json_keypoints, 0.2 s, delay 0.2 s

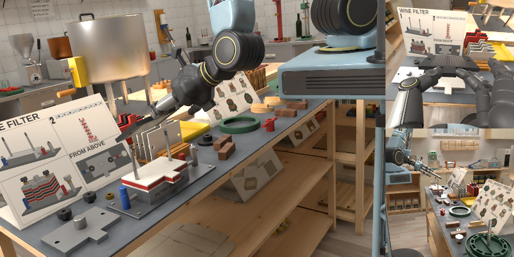R 438 351 255, 86 -10 -51, -12 -99 0, 25, tips 0 -26 175, 30 95 176, 0 22 178, -30 95 176. Base. Camera -110 1036 472, 54 -79 -30, -84 -52 -13
{"arm": {"points": [334.9, 363.6, 315.5, 440.4, 373.8, 254.9, 434.9, 328.8, 254.7], "thumb": [0.0, -26.4, 175.3], "index": [30.3, 95.0, 176.0], "middle": [0.0, 22.2, 177.8], "ring": [-30.3, 94.5, 175.8]}, "base": [0.0, 0.0, 0.000]}

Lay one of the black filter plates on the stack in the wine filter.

{"arm": {"points": [334.4, 363.5, 279.4, 439.5, 365.8, 219.5, 435.5, 335.3, 219.1], "thumb": [0.0, -4.9, 167.4], "index": [30.3, 95.3, 175.8], "middle": [0.0, -10.6, 162.6]}, "base": [0.1, 0.0, 0.000]}
